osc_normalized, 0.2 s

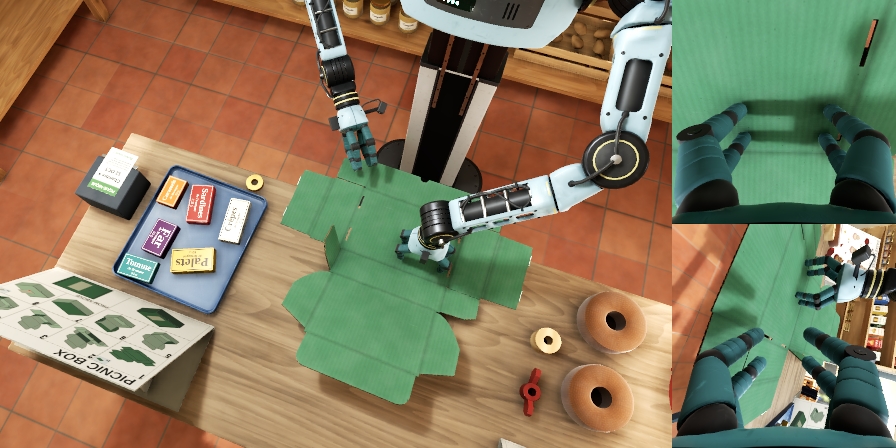R 284 -147 930, 71 55 -44, 34 29 90, 40, tips 18 -28 131, 19 28 131, -19 29 131, -19 -29 131. L 441 54 876, 0 0 -100, 0 100 0, 79, tips 18 49 131, 19 -47 131, -19 -47 131, -19 49 131. Base. Camera 797 9 1960, -31 -15 -94, -35 94 -3

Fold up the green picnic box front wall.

[-0.215, 0.128, -0.111, 0.127, -0.183, -0.227, 0.28, 0.000, 0.000, 0.000, 0.000, 0.000, 0.000, 0.000, 0.000, 0.000, 0.000, 0.000, 0.000, -0.002, 0.001, 0.001, 0.000, 0.000, 0.000, -0.40, 0.000, 0.000, 0.000, 0.000, 0.000, 0.000, 0.000, 0.000, 0.000, 0.000, 0.000, 0.000, 0.000, 0.000, 0.000]
